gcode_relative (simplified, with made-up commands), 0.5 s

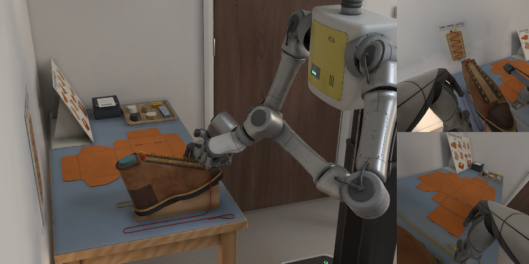R 552 -127 62, 34 17 -93, 17 -98 -12, 20, tips 16 25 122, 17 77 124, 7 47 80, -10 43 71. L 538 88 199, 12 -41 -91, -99 -1 -12, 22, tips 15 -21 122, 18 -70 124, 6 -47 80, -10 -43 72. Base. Camera 941 1406 935, -24 -88 -41, -96 27 -2

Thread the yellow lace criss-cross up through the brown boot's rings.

T1 G91 G1 X0.2 Y18.1 Z-34.3 A0.4 B0.2 C-2.7 S8.6
T1 M100 (thumb) 1.4 4.8 0.1
T1 M100 (index) 1.2 -7.2 -0.1
T2 G91 G1 X0.0 Y0.0 Z0.0 A0.0 B0.0 C0.0 S7.9
T2 M100 (thumb) 1.1 -6.3 0.7
T2 M100 (index) 0.7 0.1 0.2
